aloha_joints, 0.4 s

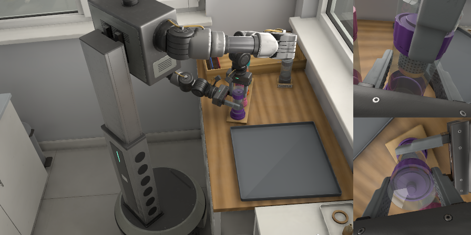R joints 81 42 -110 123 -71 -20 148, 384 -273 156, 0 0 -100, -35 94 0, 57. L joints 19 -6 -75 67 3 2 18, 386 -279 102, 36 -92 -16, -93 -37 0, 55. Torso joints 911. Base. Camera -691 -1180 1305, 45 59 -68, 74 -67 -9
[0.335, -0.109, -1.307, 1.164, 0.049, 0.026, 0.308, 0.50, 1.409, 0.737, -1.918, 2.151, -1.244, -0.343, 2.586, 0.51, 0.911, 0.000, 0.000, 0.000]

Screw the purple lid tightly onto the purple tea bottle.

[0.332, -0.109, -1.308, 1.170, 0.058, 0.014, 0.300, 0.69, 1.408, 0.740, -1.918, 2.151, -1.244, -0.346, 2.594, 0.66, 0.911, 0.000, 0.000, 0.000]
